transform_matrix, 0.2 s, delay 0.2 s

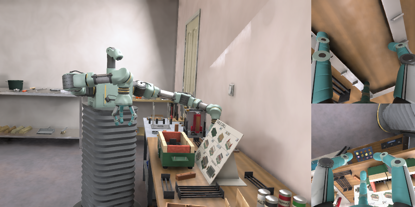R 546 -137 241, 1 0 -100, -26 96 0, 58, tips 0 -37 147, 32 18 147, -32 19 147. L 440 642 12, 3 5 -100, 42 91 6, 142, tips 0 72 144, 88 -37 141, -88 -36 141. Base. Camera 1809 -721 517, -84 52 -12, 52 85 4
right matrix: -0.965 -0.264 0.005 0.546 -0.264 0.965 0.000 -0.137 -0.005 -0.001 -1.000 0.241; gripper: 0.058; thumb: 0.000 -0.037 0.147; index: 0.032 0.018 0.147; middle: -0.032 0.019 0.147
left matrix: -0.907 0.419 0.028 0.440 0.420 0.906 0.053 0.642 -0.003 0.059 -0.998 0.012; gripper: 0.142; thumb: 0.000 0.072 0.144; index: 0.088 -0.037 0.141; middle: -0.088 -0.036 0.141
base: 0.000 0.000 0.000

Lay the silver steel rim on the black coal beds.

right matrix: -0.965 -0.264 0.005 0.546 -0.264 0.965 0.000 -0.137 -0.005 -0.002 -1.000 0.241
left matrix: -0.907 0.420 0.020 0.439 0.420 0.907 0.026 0.642 -0.007 0.032 -0.999 0.025; thumb: 0.000 0.127 0.108; index: 0.088 -0.072 0.116; middle: -0.089 -0.072 0.116
